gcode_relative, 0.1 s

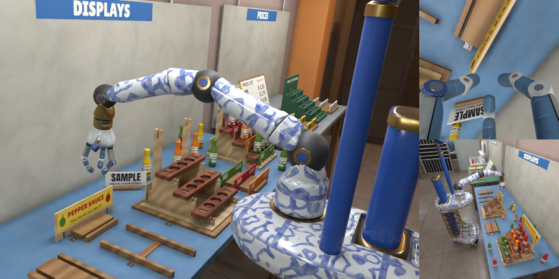R 711 92 180, 12 -1 -99, 99 0 12, 30, tips 0 -23 146, 20 11 147, -20 12 146. Base. Camera -145 1007 715, 42 -85 -32, -88 -47 9

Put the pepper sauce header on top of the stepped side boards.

G91 G1 X-2.5 Y17.3 Z-9.3 A0.0 B-0.2 C0.2 S30.1
